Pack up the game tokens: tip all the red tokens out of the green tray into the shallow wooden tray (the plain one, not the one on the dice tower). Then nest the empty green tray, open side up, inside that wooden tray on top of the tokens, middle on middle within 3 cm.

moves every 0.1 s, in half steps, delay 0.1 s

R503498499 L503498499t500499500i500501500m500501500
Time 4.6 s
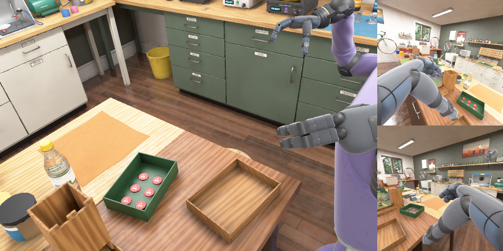C537 R567601473451565442413466534083t517489604i526592607m507592607e640645516 L541578345443558558580522556083t517511604i526408607m507408607e589605273

L503498499496502498500t500489501i500512500m500512500
L500500500492506498500
L489504504484512497500t500485501i500511500m500511500
L474510507477518493500t500487500i500511500m500511500
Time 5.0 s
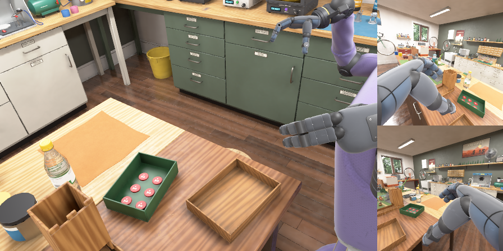C537 R567601473451565442413466534083t517489604i526592607m507592607e640645516 L541578345445561557581523554070t517503605i526417607m507417607e588605274

L454520517472522493500t500487500i500512500m500512500
L433528527473524496500t500494500i500512500m500512500
L420538536475522497500t500495500i500505500m500505500
L415544541479520498500t500497500i500504500m500504500
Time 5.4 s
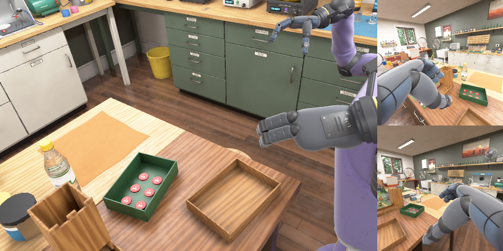C537 R567601473451565442413466534083t517489604i526592607m507592607e640645516 L528584349458575551590528533042t517489606i526431607m507431607e578605275

L419550543479516501500t500497500
L421556544481514502500i500503500
L427562544486514502500t500491499i500508498m500505499
L431566546488514503500t500497499i500503499m500502499
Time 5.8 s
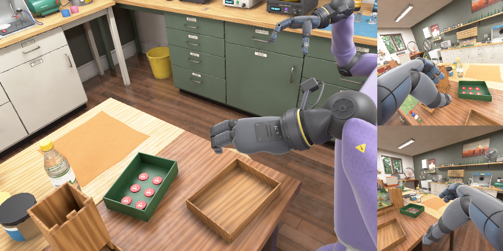C537 R567601473451565442413466534083t517489604i526592607m507592607e640645516 L510596359464582544593532517036t517486606i526434607m507434607e566605278

L437570547485512504500t500501500i500499500m500499500
L439574548485512504500
L443576548488512503500t500503501
L448578548487512505500
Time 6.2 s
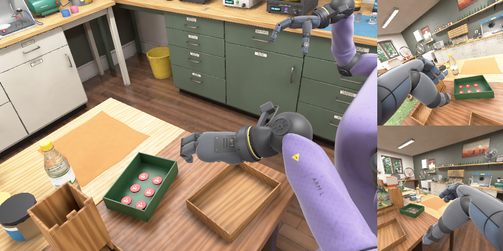C537 R567601473451565442413466534083t517489604i526592607m507592607e640645516 L495612369467586538594534504034t517485605i526435606m507435606e556606283

L451580550487514505500
L454582549487514505500
L458582549486512506500
L459584551483514507500
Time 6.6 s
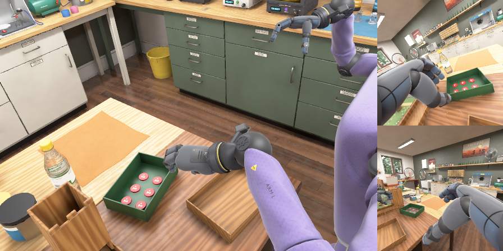C537 R567601473451565442413466534083t517489604i526592607m507592607e640645516 L484631379468589532593537491036t517485606i526434607m507434607e544611290

L459582551483514507500
L459584551482514509500
L460576550481516511500
L461570548480516510500e464550556
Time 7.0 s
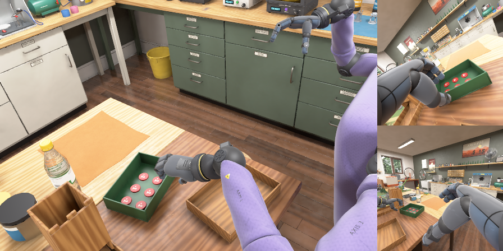C537 R567601473451565442413466534083t517489604i526592607m507592607e640645516 L474650390466591524588540476036t517485606i526434607m507434607e533622300

L468552538484512510500e473536547
L478530527489508508500
L489514513494504504500
hold
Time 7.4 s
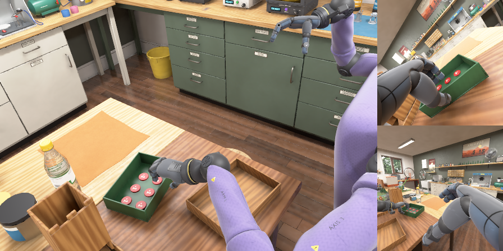C537 R567601473451565442413466534083t517489604i526592607m507592607e640645516 L467660398462591517584542464036t517485606i526434607m507434607e528630309

hold
L503496499
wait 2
L504494500
hold
L503494499
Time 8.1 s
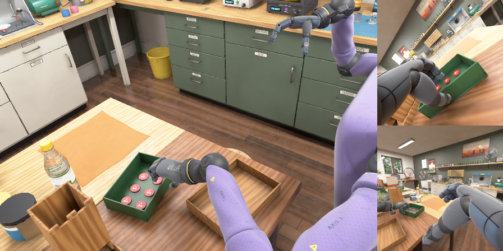C537 R567601473451565442413466534083t517489604i526592607m507592607e640645516 L467660398462591516584541464036t517485606i526434607m507434607e528631310

hold
hold
L496500500t500494500i500505500m500505500
L488506501499498502500
L483512503t500494500i500505500m500505500
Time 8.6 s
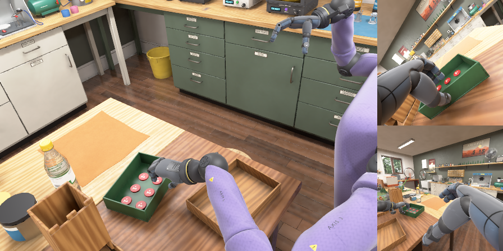C537 R567601473451565442413466534083t517489604i526592607m507592607e640645516 L466661398462591516584542464031t517483606i526436607m507436607e527631310

L483514503t500494500i500505500m500505500
L490514502502498501500i500505500m500505500
L497514501t500496500i500505500m500505500
L503510499t500495500i500505500m500505500
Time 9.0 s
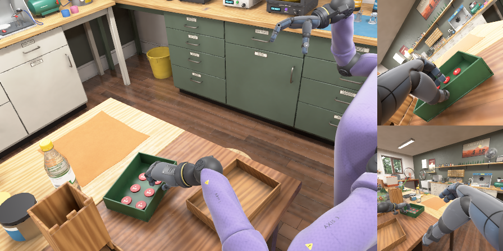C537 R567601473451565441413466534083t517489604i526592607m507592607e640645516 L463664398461591516584542465019t517477606i526443607m507443607e527633312

L505506498t500500499i500505500m500505500
L505502498t500501500i500505500m500505500
Li500505500m500505500
L504498500i500505500m500505500
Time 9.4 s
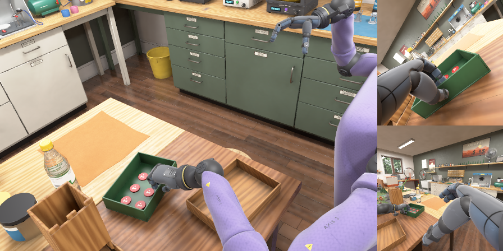C537 R567601473451565442413466534083t517489604i526592607m507592607e640645516 L463666398461591516584542466012t517476606i526449607m507449607e527634312

L505498498t500501500i500505500m500505500
Li500505500m500505500
Lt501490498i500504498m500502499
Lt502479494i500510494m500505497
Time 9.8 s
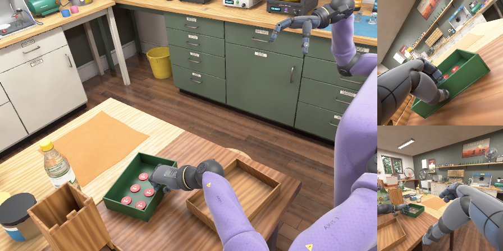C537 R567601473451565442413466534083t517489604i526592607m507592607e640645516 L463666398461591516584542466008t517477606i526454607m507454607e527634311

Lt503471488i500515490m500508495
Lt503473487i500517489m500509495
Lt503473488i500519489m500510495
Lt503474488i500519488
hold
Lm500511494
L504494500
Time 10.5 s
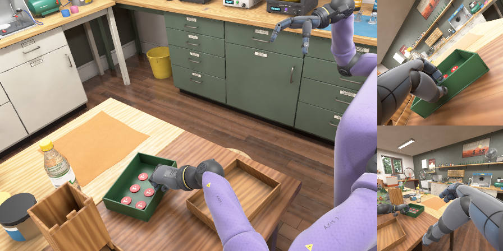C537 R567601473451565442413466534083t517489604i526592607m507592607e640645516 L464666398461591516584542465000t517469605i526455606m507455606e527634311

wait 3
R504494500 L503492499
R504486500e504488500 L503484499e501498503
R505474498e510476498 L503472499e505494504
R506464496e515464496 L504462500e506488505
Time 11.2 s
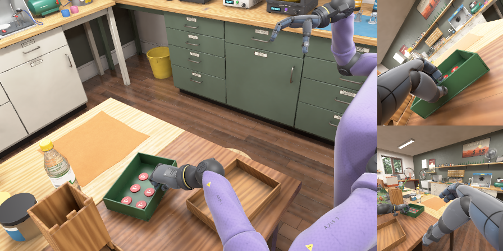C537 R567600473452565441413466534083t517489604i526592607m507592607e640644516 L464665398461591516584542465000t517469605i526455606m507455606e527633311

R505458498e516456494 L504454500e508482506
R504450500502500501500e512450495 L503446499501500503500e507478508
R504444502e507448495 L503442499e507476508
R502450501e508452493 L504450500e507476508
